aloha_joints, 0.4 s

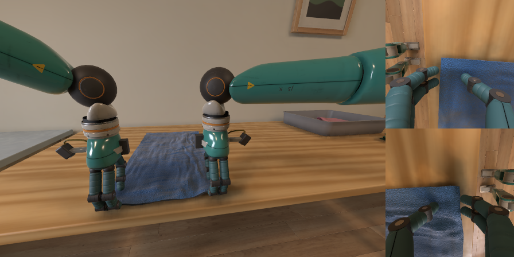R joints 76 42 -66 94 -108 87 65, 482 -108 26, 2 -1 -100, -100 0 -2, 37, tips 0 -28 145, 12 26 147, -12 27 147. L joints 99 48 -100 96 -89 63 68, 477 123 25, 2 0 -100, 100 0 2, 38, tips 0 28 146, 12 -27 147, -12 -27 147. Torso joints 466. Base. Head -9 17. Camera 200 -14 261, 94 -14 -30, -15 -99 0
[1.722, 0.830, -1.748, 1.669, -1.547, 1.096, 1.186, 0.30, 0.000, 0.028, 0.146, 0.012, -0.027, 0.147, -0.012, -0.027, 0.147, 1.324, 0.737, -1.154, 1.634, -1.877, 1.520, 1.140, 0.30, 0.000, -0.028, 0.145, 0.012, 0.026, 0.147, -0.012, 0.027, 0.147, 0.466, 0.000, 0.000, 0.000, -0.148, 0.302]

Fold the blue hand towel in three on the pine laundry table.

[1.712, 0.824, -1.750, 1.661, -1.553, 1.090, 1.184, 0.30, 0.000, 0.029, 0.145, 0.012, -0.027, 0.147, -0.012, -0.027, 0.147, 1.315, 0.729, -1.161, 1.621, -1.887, 1.508, 1.135, 0.30, 0.000, -0.028, 0.145, 0.012, 0.027, 0.147, -0.012, 0.027, 0.147, 0.466, 0.000, 0.000, 0.000, -0.147, 0.303]
